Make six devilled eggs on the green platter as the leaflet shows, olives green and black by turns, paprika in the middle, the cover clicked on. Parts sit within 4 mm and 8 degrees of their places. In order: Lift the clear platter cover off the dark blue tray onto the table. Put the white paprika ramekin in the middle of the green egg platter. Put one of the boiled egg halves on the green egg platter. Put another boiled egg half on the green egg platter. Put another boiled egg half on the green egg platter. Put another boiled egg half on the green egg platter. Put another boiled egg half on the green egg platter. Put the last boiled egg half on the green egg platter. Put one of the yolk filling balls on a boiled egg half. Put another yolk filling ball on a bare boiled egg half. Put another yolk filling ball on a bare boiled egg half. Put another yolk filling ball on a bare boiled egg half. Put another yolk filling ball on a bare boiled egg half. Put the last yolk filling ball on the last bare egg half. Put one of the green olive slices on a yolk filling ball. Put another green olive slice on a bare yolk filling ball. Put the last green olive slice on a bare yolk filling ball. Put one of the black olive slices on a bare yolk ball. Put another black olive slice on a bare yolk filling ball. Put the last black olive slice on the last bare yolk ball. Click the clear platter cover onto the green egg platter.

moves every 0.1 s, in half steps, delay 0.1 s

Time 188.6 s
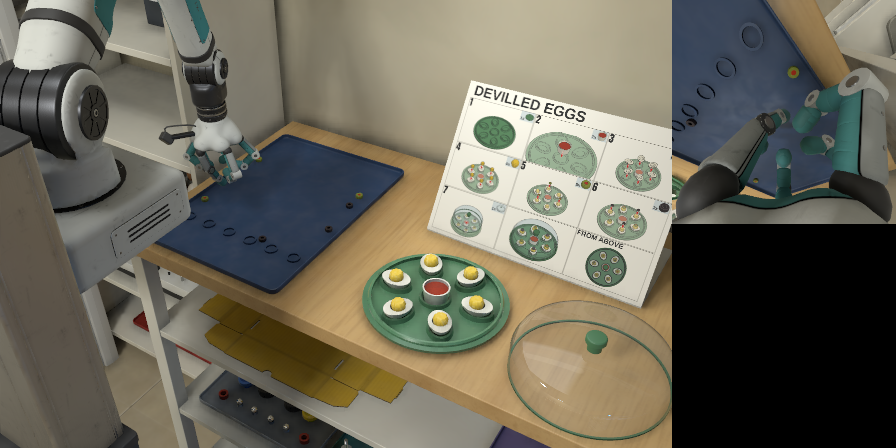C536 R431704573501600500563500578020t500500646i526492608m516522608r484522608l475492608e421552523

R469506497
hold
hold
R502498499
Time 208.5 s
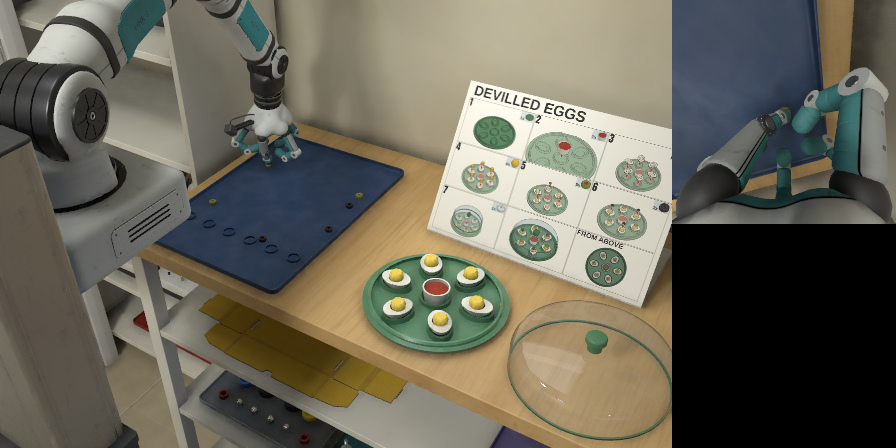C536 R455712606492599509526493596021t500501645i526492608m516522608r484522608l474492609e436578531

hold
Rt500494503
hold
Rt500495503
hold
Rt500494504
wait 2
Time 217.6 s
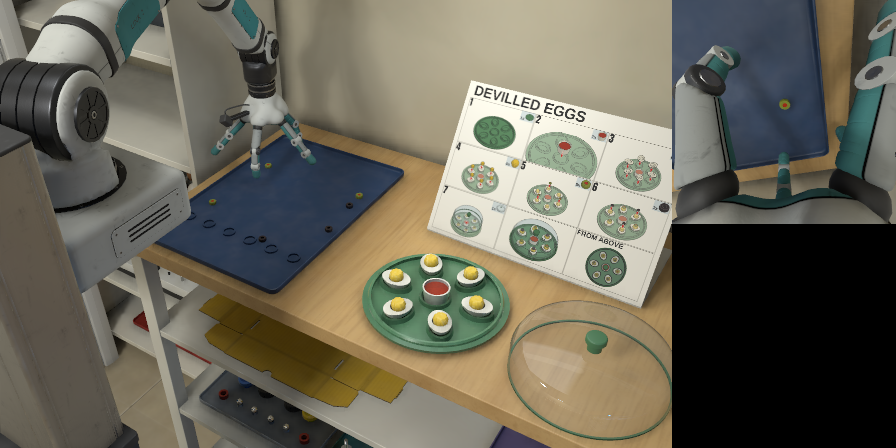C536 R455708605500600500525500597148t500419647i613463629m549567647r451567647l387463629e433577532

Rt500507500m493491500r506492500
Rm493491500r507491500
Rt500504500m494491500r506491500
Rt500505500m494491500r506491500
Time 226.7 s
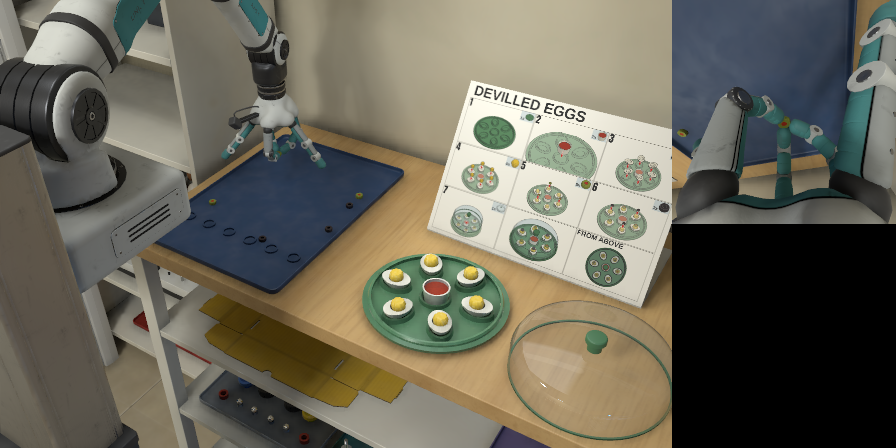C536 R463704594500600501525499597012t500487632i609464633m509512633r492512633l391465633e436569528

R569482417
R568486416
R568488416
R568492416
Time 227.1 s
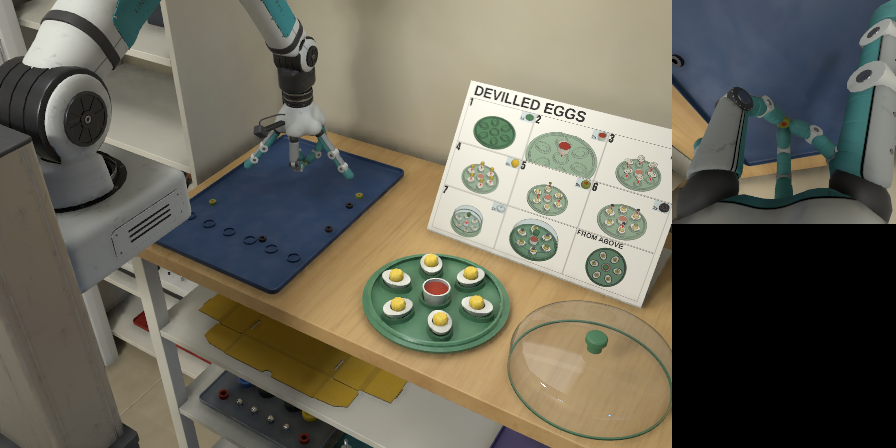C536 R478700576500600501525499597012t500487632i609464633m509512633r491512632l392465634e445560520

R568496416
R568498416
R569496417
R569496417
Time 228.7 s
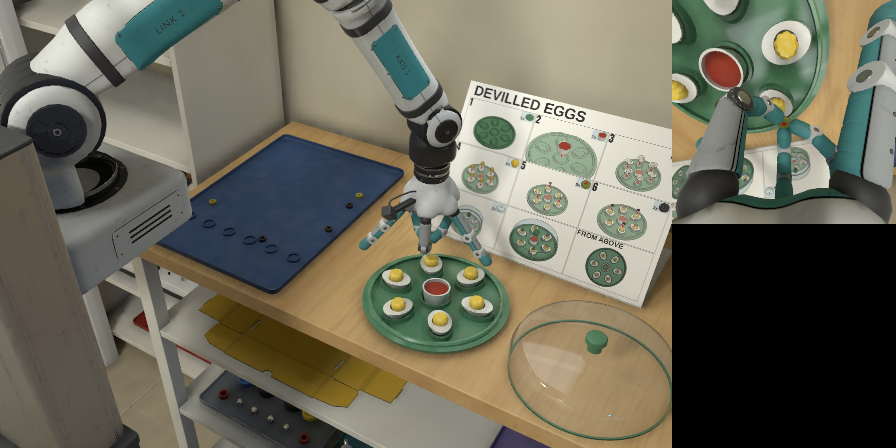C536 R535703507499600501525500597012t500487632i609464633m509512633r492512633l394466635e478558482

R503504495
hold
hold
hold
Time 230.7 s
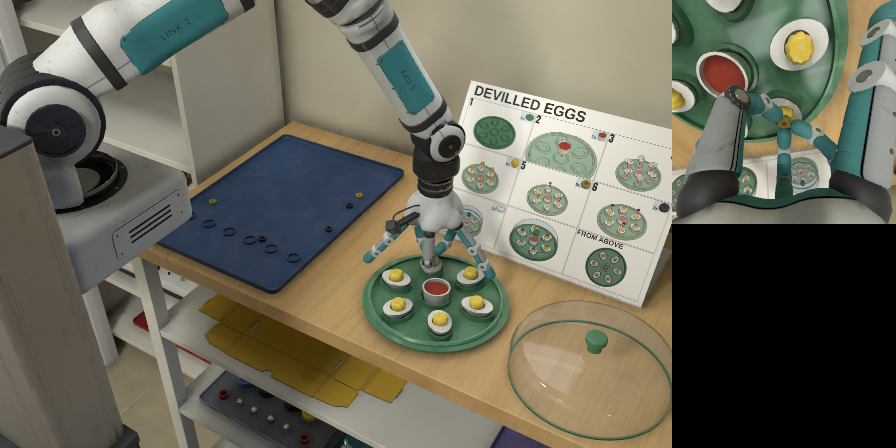C536 R536708506500600500525500597017t500484633i609464633m510513633r490514633l394466635e481562482

Ri503499497l494498495
hold
Ri504499496l497499497
hold
Rl499500499
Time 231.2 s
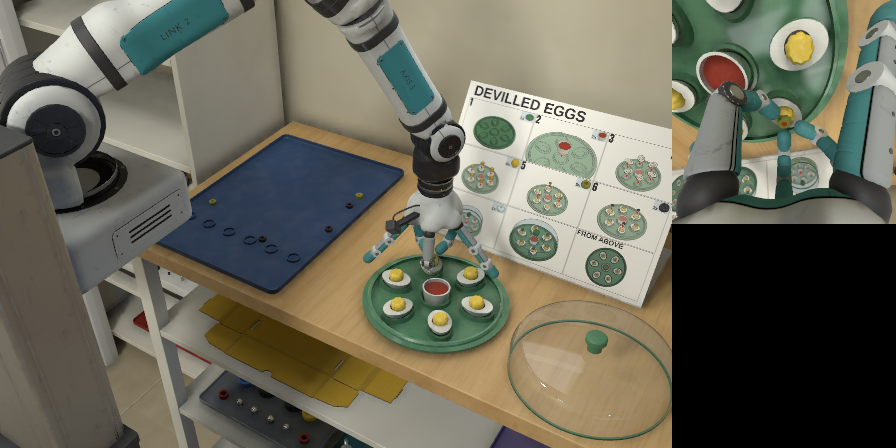C536 R536708506500600500525500597025t500479632i610464632m513517633r488517633l388464630e481562482

hold
R497494500
R497476503
R492458512
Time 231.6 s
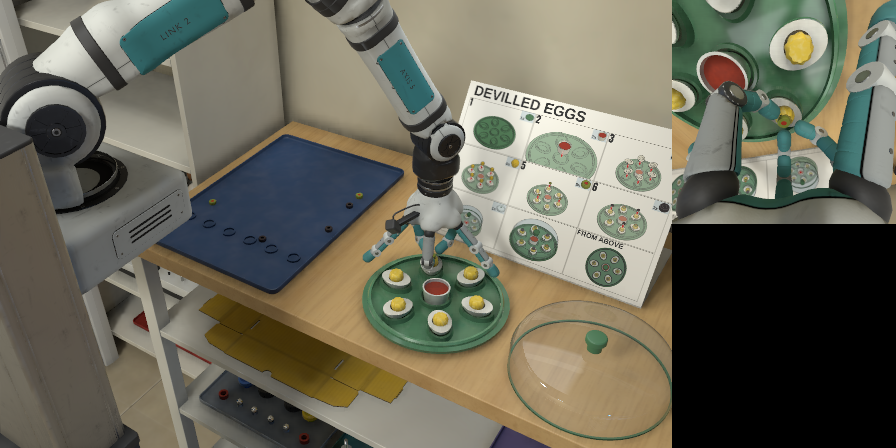C536 R536707506500600500525500597026t500479632i610464632m513517633r488517633l387464629e481562482

R479452541500498500500
R465458570500496500500
R456470588500496500500
R454480592500494500500
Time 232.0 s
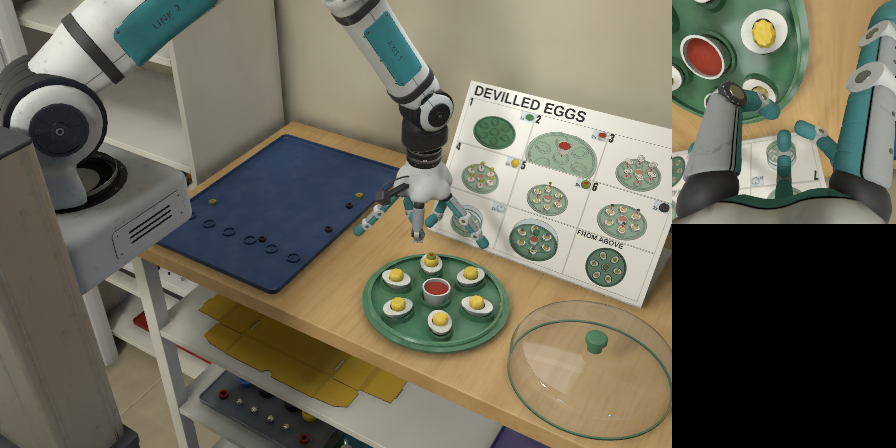C536 R531698517500600500524500597026t500479632i610464632m513517633r488517633l387464629e476556485

R454490592500494500500
R454494592500494500500
R452498593501494502500
R452500593501494502500
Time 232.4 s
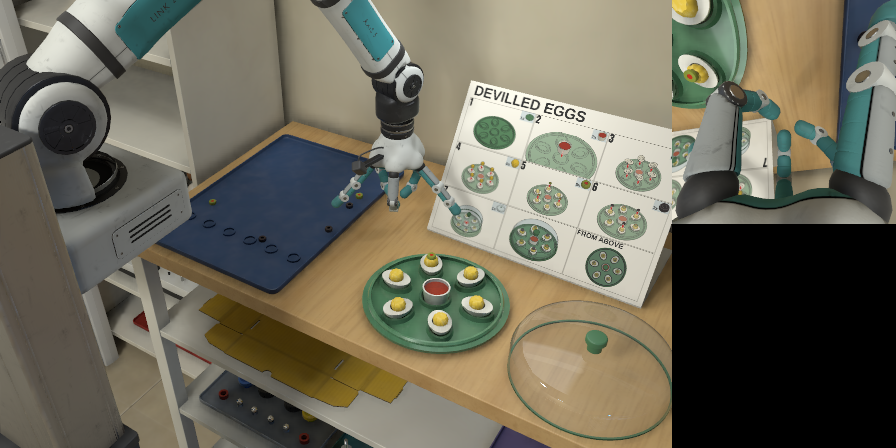C536 R521696538500600499519501598026t500479632i610464632m513517633r488517633l387464629e469556496

R454504592500494500500
R454508592502494499500
R456516591503494500500
R459526583501494502500
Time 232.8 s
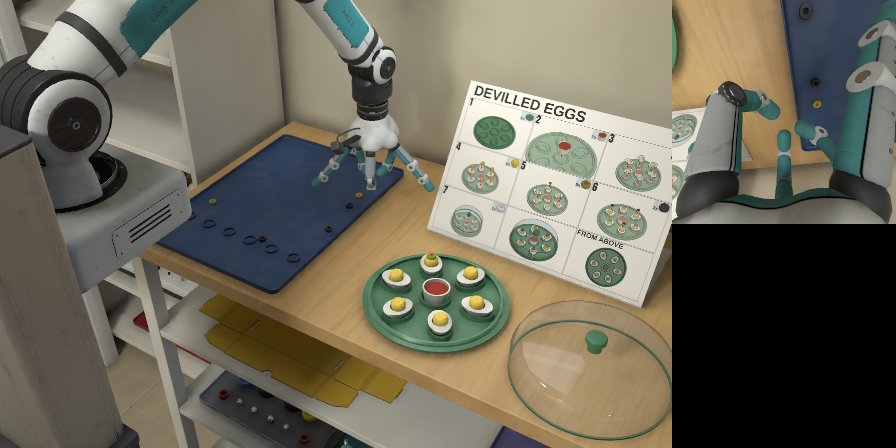C536 R511698559501600500515500599026t500479632i610464632m513517633r488517633l387464629e463560506

R471534560
R483536532
R492522512
hold
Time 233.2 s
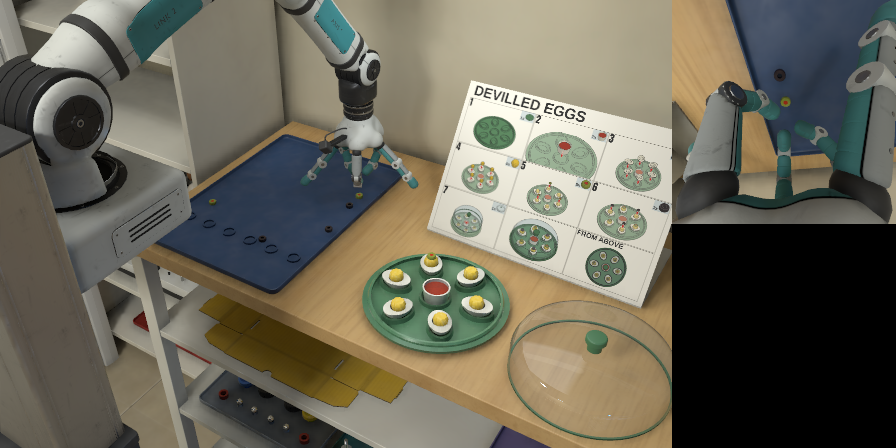C536 R505706570500600499513501599026t500479632i610464632m513517633r488517633l387464629e460569514

hold
hold
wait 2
R502498496
hold
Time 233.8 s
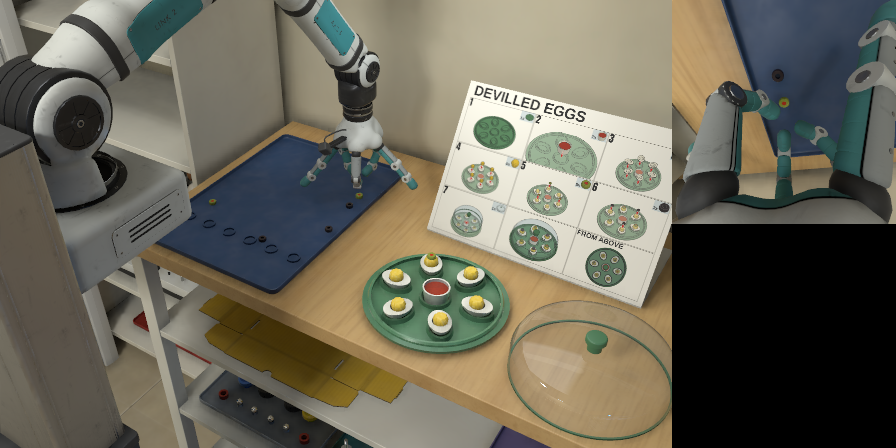C536 R505706570500600500513500599026t500479632i610464632m513517633r488517633l387464629e460570515

R502498496
hold
hold
hold
R497526500
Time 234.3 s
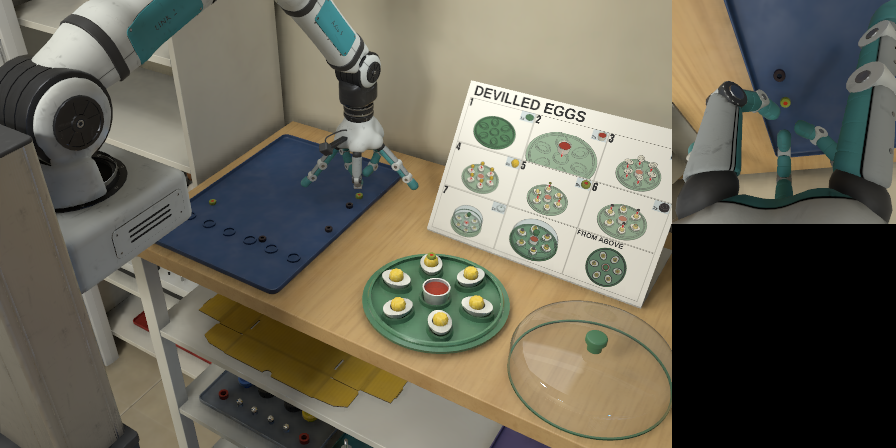C536 R506706570500600500513500599026t500479632i610464632m513517633r488517633l387464629e460570515

R497552500
R497554500
R499540498
R499522496
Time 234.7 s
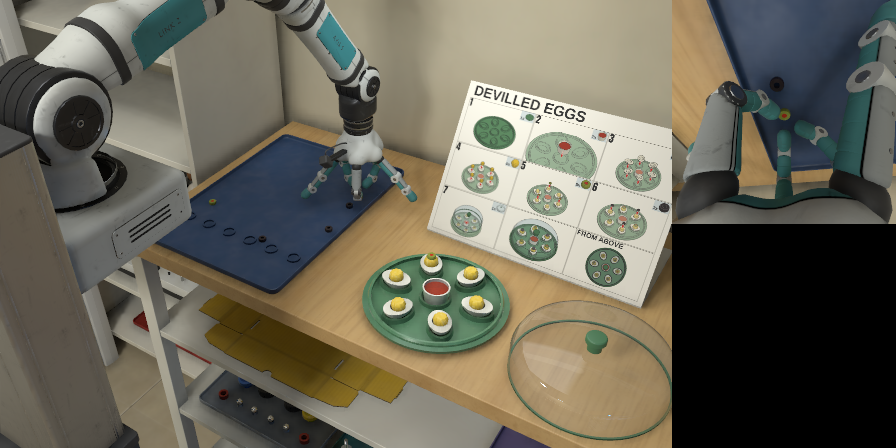C536 R505714570500600500513500599026t500479632i610464632m513517633r488517633l387464629e461577516

R500506497
hold
Rt500501500i503499497m499499500r500499500
Rt500505500m497497500r502496500
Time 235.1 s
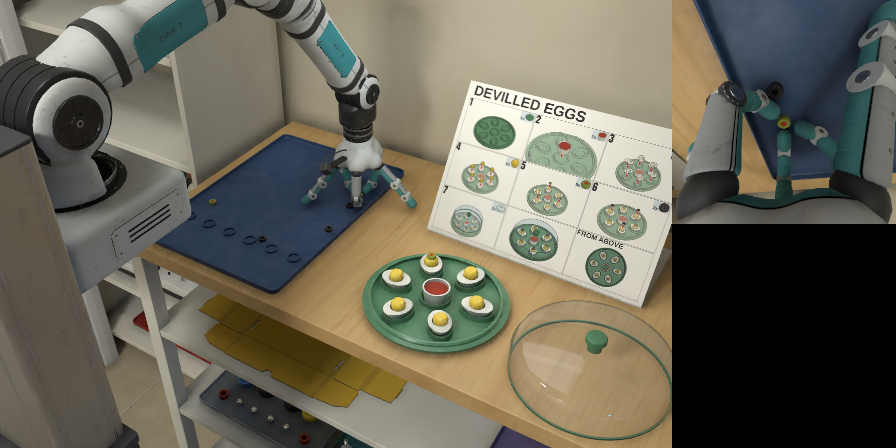C536 R505717570500600500513500599025t500479632i610464632m513516632r488517632l387464629e462579517

hold
Rt500504500m497497500r503496500
Rt500504500m497497500r503496500
Rt500504500m497497500
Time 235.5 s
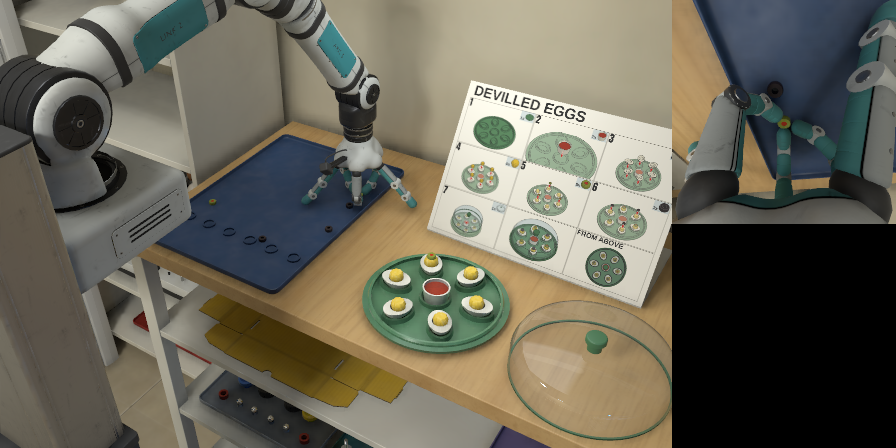C536 R505717571500600500513500599017t500484632i610464632m510513632r490513632l387464629e462579517

Rt500504500m497497500r503496500
Rt500500499m499500500r501500500
Rt500500499i501500499m500500499r501500499l503501503
Ri500501500l505501504
Rl505501504
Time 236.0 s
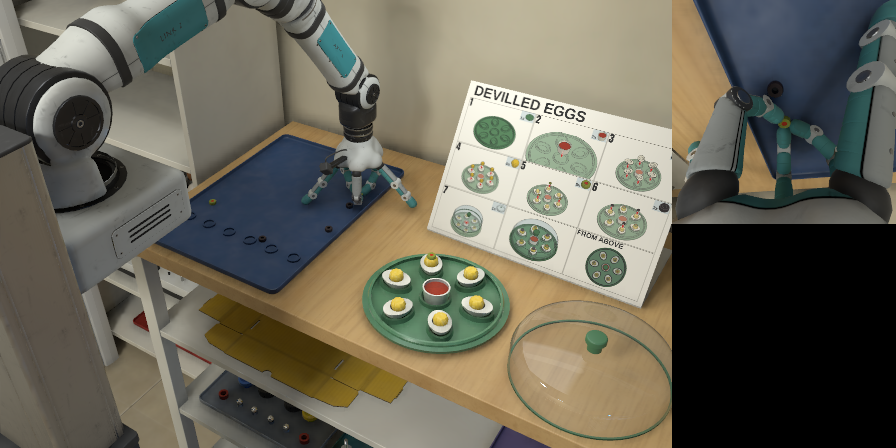C536 R505717571500600500513500599013t500486632i610464632m509512632r491512632l388464629e462579517

Ri500499500l504501503
hold
R499496496i500499500r500499500l502501502
R499482496
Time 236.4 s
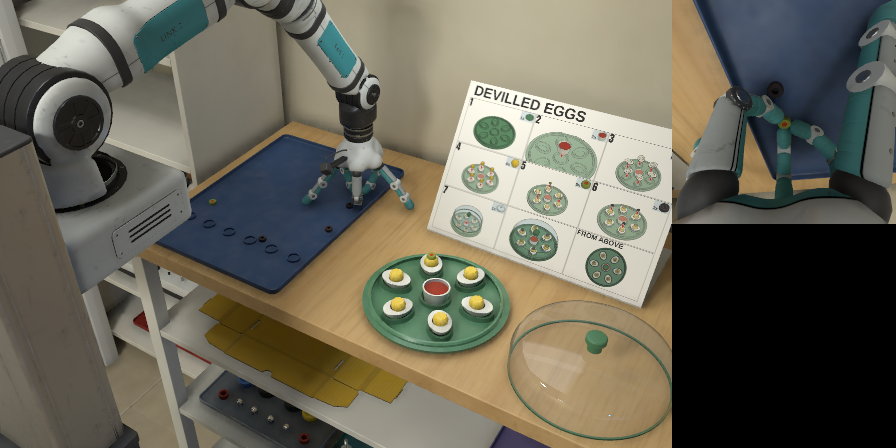C536 R505717571500600500513500599013t500486632i609464633m509512632r491512632l393465634e462579517

R501464492
R505446468i500501500
R509438441
R512446417
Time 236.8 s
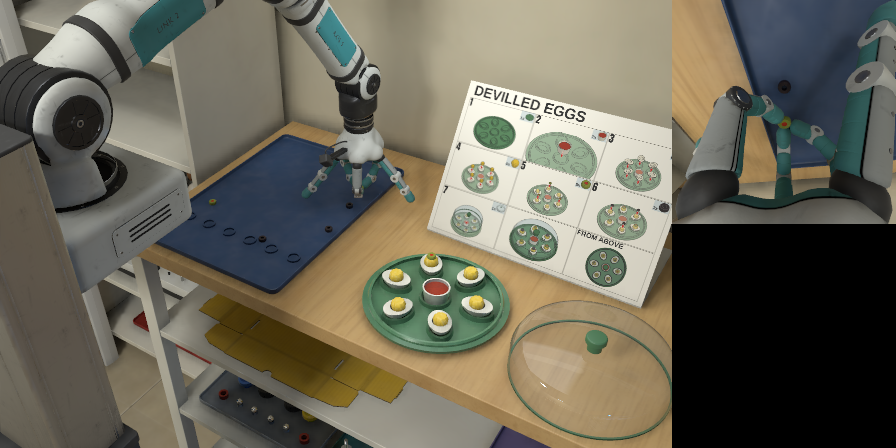C536 R506709566500600500513500599014t500486632i608465634m509512632r491512632l394466635e461572515

R515462402
R517476395
R516482394r501499499
R515486392
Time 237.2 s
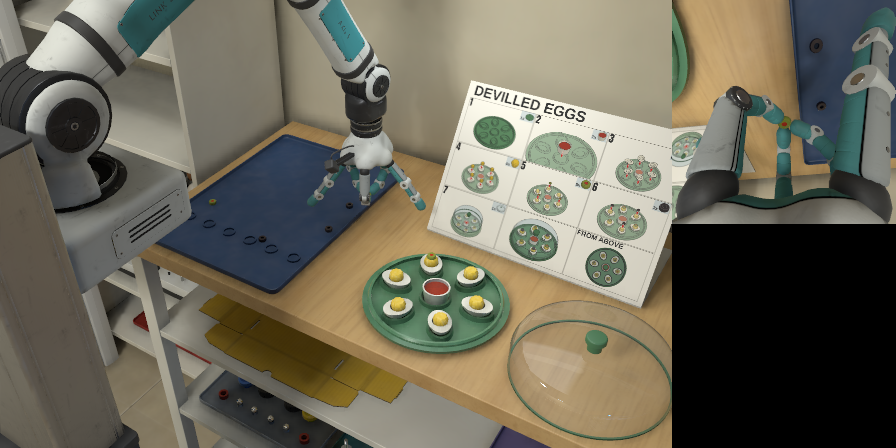C536 R509701545500600500513500599014t500486632i606466636m509512632r491512632l394466635e464558504

R515490392
R515494392
R515496392
R515496392
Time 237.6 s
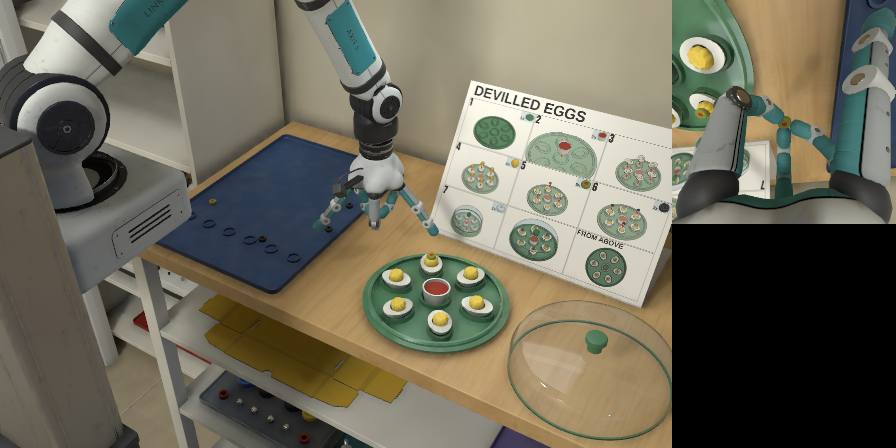C536 R512700524500600501513500599013t500486632i606466636m509512632r491512632l394466635e468551493

R515498392
R516500394
R516502394r501500500
R515506395
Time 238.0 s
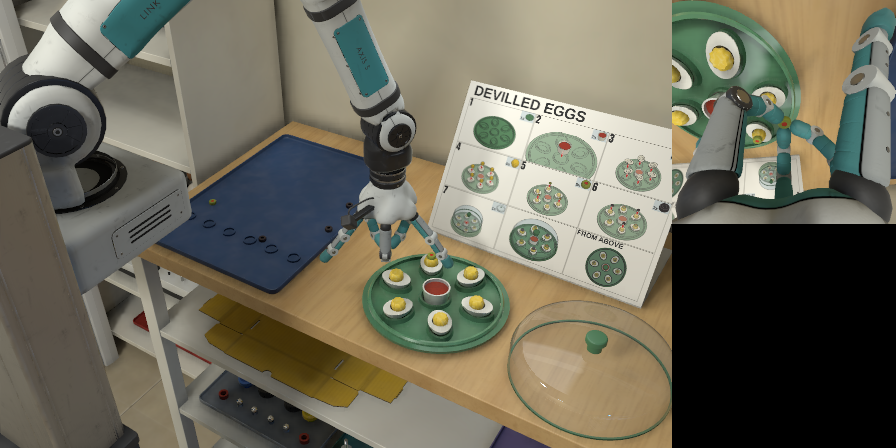C536 R516700498500600500513500599013t500486632i606466636m509512632r491512632l394466635e472547480

R513510399
R509518420
R507522448
R502516475r500499499
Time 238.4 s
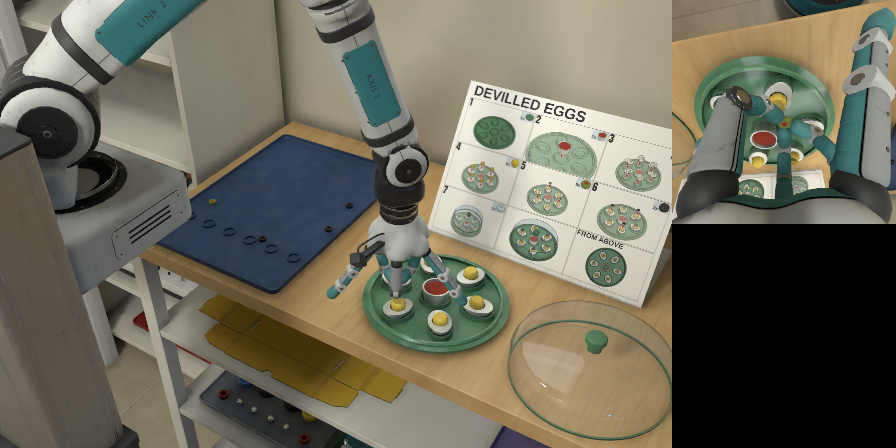C536 R518703479500600501513499599014t500486632i606466636m509512632r492512632l394466635e476547468

hold
hold
Rm500499500
hold
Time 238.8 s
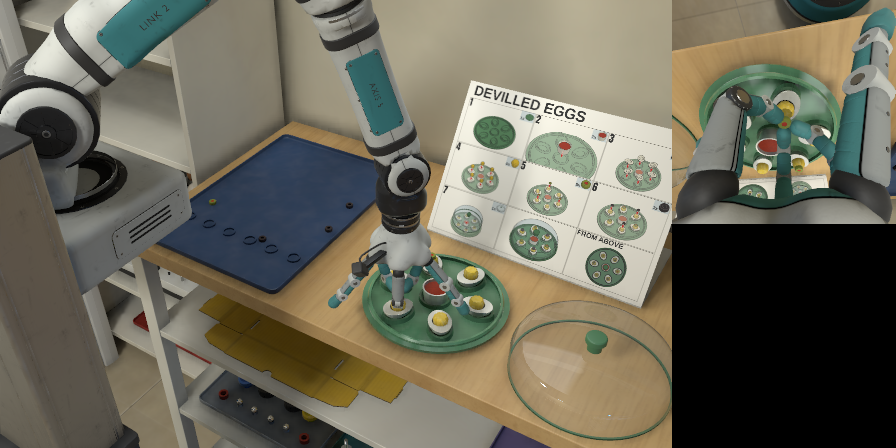C536 R519705477500600500513500599013t500486632i606466636m509512632r491512632l394466635e478549467

hold
R497498500
R496498501
hold
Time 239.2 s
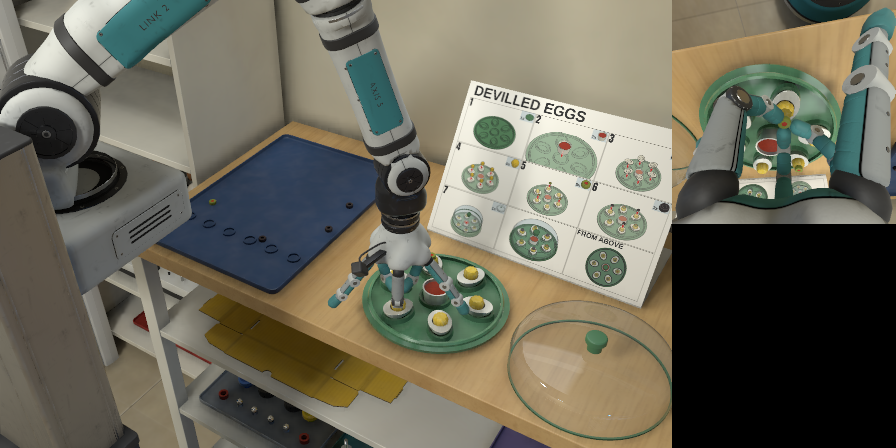C536 R518705477500600500513500599013t500486632i606466636m510512632r491512632l394466635e478549467

hold
hold
R499512498m499500500
R500524500i502499498
R500518500i501500499m499500500
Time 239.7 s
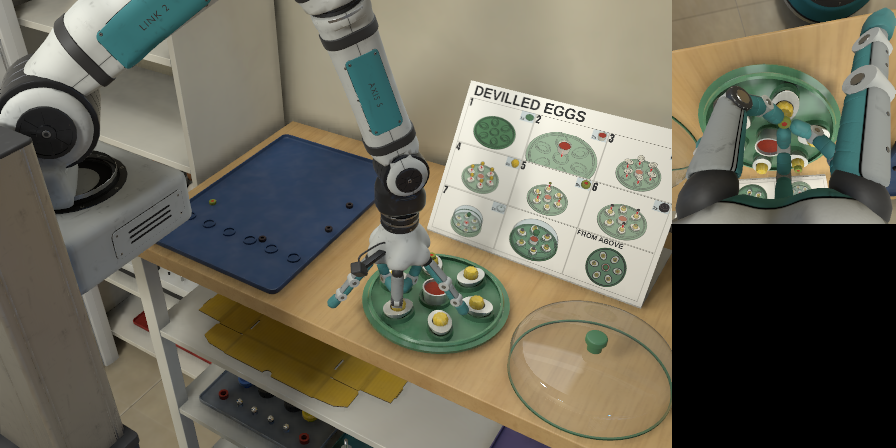C536 R518705477500600500513500599013t500486632i606466636m510512632r491512632l394466635e478550467

Rt500499500i501500500m501500500r500501500
hold
Rt500498500m501501500r499501500
Ri501500500m501502500r499501500
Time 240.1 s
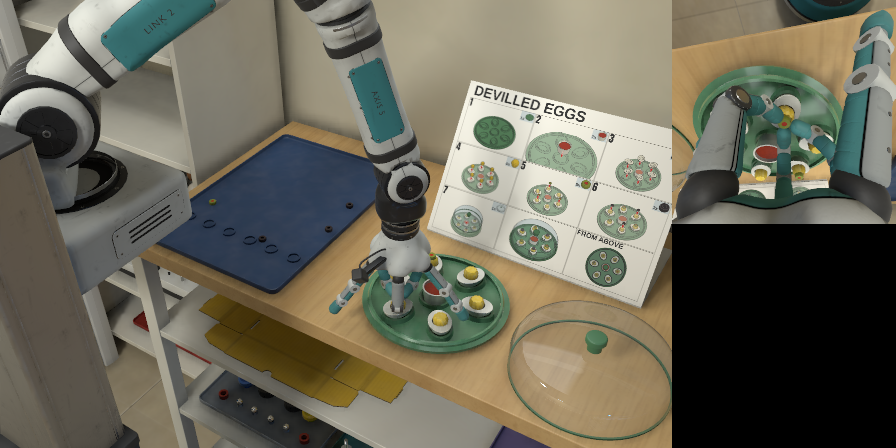C536 R519708477500600500513500599015t500485632i605466636m510512632r491512632l394466635e480552468

Rt500496500i499500501m502503500r498503500
Rt500495500i503498497m502504500r497504500l496499497
Ri505498496l495498496
Ri504498496l495498495
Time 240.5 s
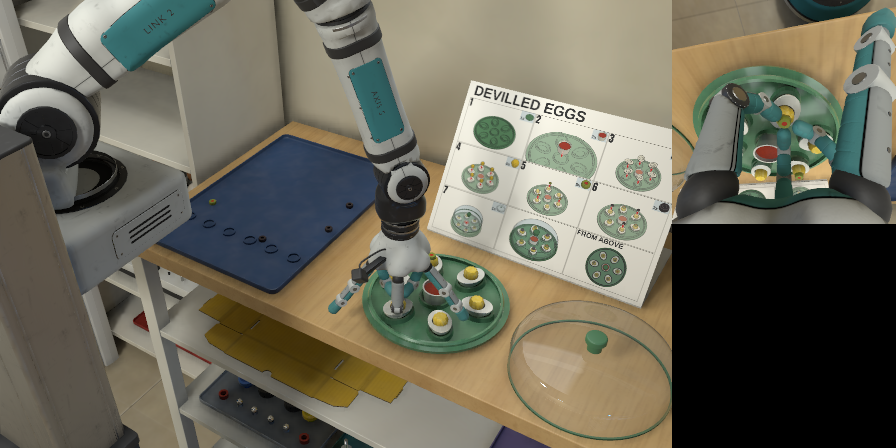C536 R519708477500600500513500599021t500481632i606466636m511515632r489515632l393466635e480552468

Ri504499497r499501501l497499497
Ri504499496l498499498
Rl496499496
hold
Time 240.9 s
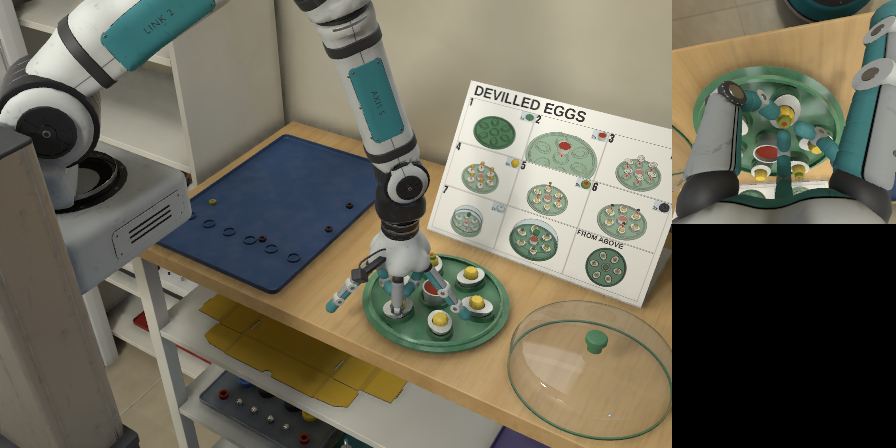C536 R519708477500600500513500599026t500479632i610464632m512517632r488517632l391464633e480552468

Rt500500501
R497494500l498499498
R491476505
R481460515
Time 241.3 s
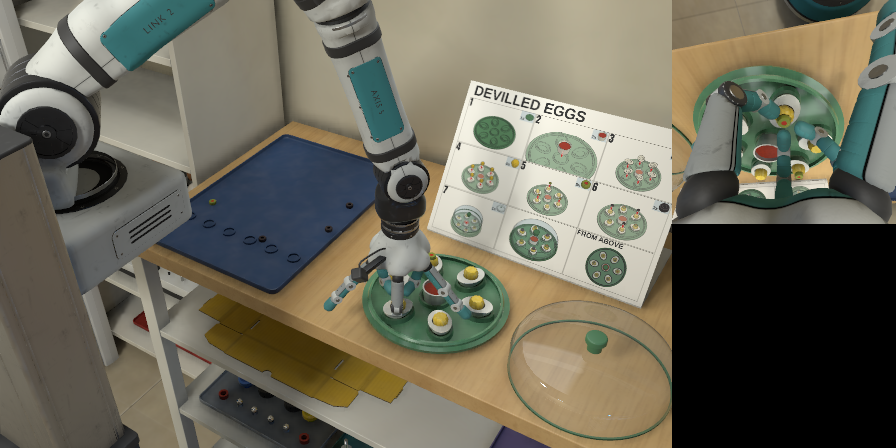C536 R518707477500600500513500599026t500479633i612464629m512517632r488517633l390464632e479551468

R456462541500502500500l497499497
R431474564500504500500
R420486576500506500500
R419492577500508500500
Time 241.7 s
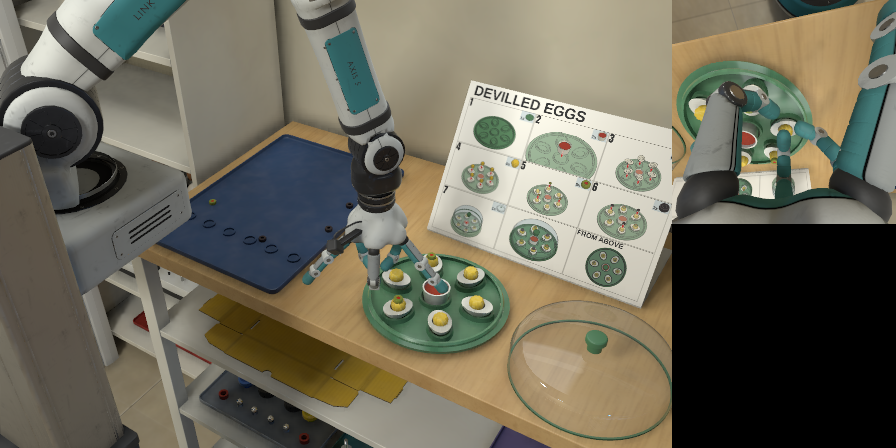C536 R508700488500600500515500599026t500479633i613464629m512517632r488517633l389464631e472544473

R419496577500510500500
R419498577503512500500
R419500577503512500500
R420500579501512502500
